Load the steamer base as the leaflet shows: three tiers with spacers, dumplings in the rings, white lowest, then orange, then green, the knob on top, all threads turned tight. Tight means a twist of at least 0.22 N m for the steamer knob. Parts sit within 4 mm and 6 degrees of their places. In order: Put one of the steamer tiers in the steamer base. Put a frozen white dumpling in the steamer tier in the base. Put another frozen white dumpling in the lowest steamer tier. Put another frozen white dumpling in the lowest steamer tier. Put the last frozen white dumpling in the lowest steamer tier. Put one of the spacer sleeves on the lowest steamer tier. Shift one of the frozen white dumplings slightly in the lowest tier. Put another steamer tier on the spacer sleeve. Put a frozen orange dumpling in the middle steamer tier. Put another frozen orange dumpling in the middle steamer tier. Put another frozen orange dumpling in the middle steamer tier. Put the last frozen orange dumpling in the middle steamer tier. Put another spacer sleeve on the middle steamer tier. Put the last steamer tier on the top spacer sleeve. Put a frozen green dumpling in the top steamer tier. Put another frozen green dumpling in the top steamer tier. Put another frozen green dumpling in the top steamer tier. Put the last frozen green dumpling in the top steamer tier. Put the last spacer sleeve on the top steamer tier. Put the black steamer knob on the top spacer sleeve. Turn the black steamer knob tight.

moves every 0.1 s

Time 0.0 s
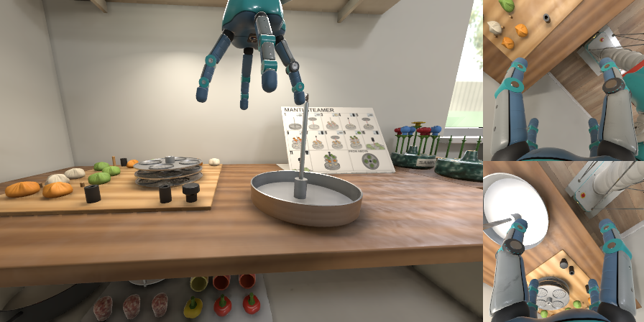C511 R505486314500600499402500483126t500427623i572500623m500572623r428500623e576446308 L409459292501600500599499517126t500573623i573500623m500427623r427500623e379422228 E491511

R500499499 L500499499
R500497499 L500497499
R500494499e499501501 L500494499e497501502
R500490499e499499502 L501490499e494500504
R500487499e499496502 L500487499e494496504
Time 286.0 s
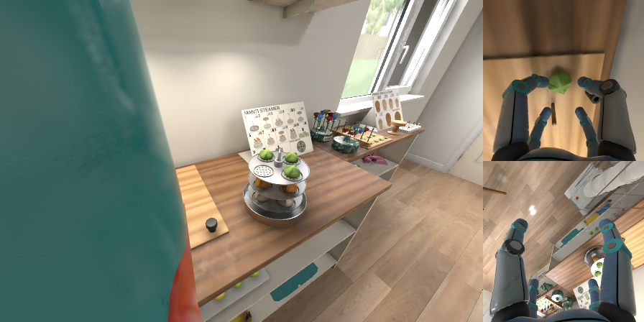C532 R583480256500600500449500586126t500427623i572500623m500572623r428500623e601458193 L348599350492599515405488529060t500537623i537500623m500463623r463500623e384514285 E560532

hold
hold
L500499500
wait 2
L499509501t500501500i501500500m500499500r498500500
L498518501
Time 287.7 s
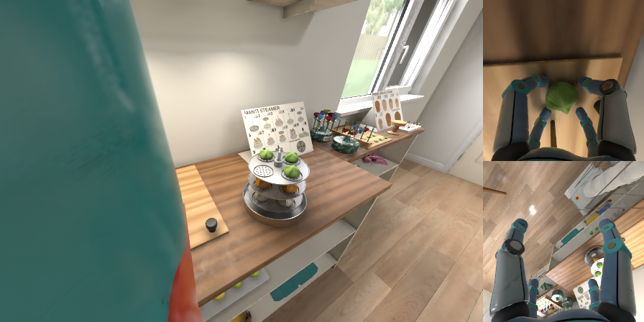C532 R583480256500600500449500586126t500427623i572500623m500572623r428500623e601458194 L348612350492599515405488529060t500536623i537500623m500463623r463500623e389520294 E560532

Lt500495500i495500500r505500500
Lt500495500i496500500m500505500r506500500
Lt500495500i496500500m500505500r506500500
Lt500495500i496500500r506500500
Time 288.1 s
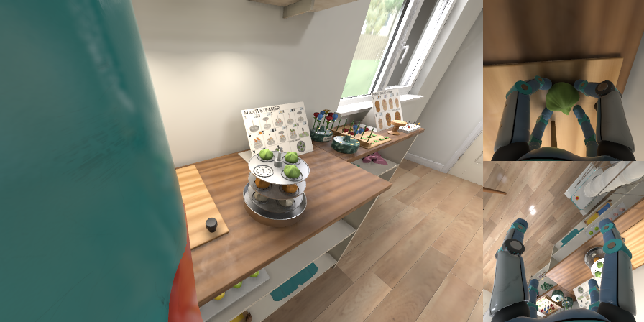C532 R583480256500600500449500586126t500427623i572500623m500572623r428500623e601458194 L348612350492599515405488529048t500530623i532500623m500468623r470500623e389520294 E560532

Lt500495500i496500500m500504500r506500500
Lt500499500i501500500m500499500r506500500
Lt500498499i497500499m500503499r504500498
Lt500498499
L500491500i496500499r502500498
L501475500
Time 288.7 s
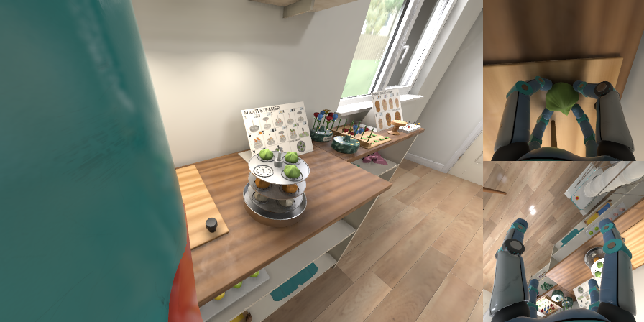C532 R583480256500600500449500586126t500427623i572500623m500572623r428500623e601458193 L348611350492599515405488529046t500529623i532500623m500469623r472500623e389520293 E560532

L509464500500502501500e485484474
L524463502500507500500
L538470505499511500500
L548478507498513500500
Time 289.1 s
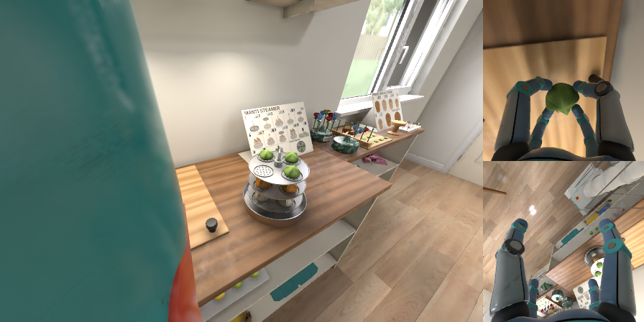C532 R583480256500600500449500586126t500427623i572500623m500572623r428500623e601458194 L357597351493599515408487538046t500529623i531500623m500469623r472500623e383512282 E560532

L552484508499514499500
L553485507499515499500
L552485506499515499500
L552485506499515499500e500500504
